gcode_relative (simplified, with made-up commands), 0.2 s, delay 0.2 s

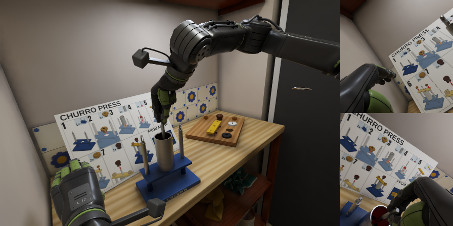R 470 96 245, 7 3 -100, 96 -26 6, 0, tips 16 37 124, 24 53 126, 6 48 124, -11 43 56, -22 42 51. L 511 319 131, 76 -14 -64, -63 11 -77, 96, tips 15 12 123, 21 -106 124, 4 -106 125, -13 -107 122, -28 -104 102. Base. Camera 143 383 407, 68 -66 -32, -72 -69 -9

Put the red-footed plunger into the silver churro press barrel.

T1 G91 G1 X-0.2 Y0.0 Z0.7 A0.0 B0.0 C0.0 S0.3
T1 M100 (thumb) -0.3 -1.2 0.2
